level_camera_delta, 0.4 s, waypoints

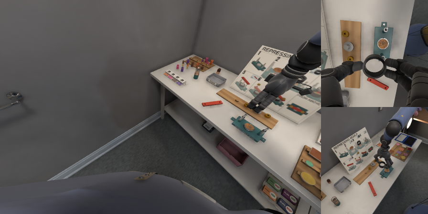R 478 409 346, 0 100 2, -79 1 -61, 51, tips 0 -39 165, 15 34 162, -15 35 162. Base. Camera 546, 0 77 63, 100 1 0

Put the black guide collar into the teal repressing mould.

R505556441499500499485t500505499i500497499m500496499 B500500500
